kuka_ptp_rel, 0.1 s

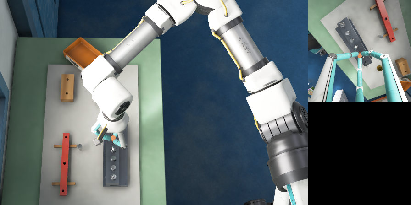R joints -35 116 31 108 -75 72 -79, 467 -338 96, 0 0 -100, 36 -93 0, 9, tips 0 -10 199, 10 6 199, -9 6 199. Torso joints 280. Base. Camera 540 180 1544, -13 -39 -91, -98 18 7

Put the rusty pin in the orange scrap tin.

PTP_REL {A1 2.74, A2 -0.30, A3 -0.31, A4 0.80, A5 -1.30, A6 1.63, A7 1.69}
GRIP(0.0)
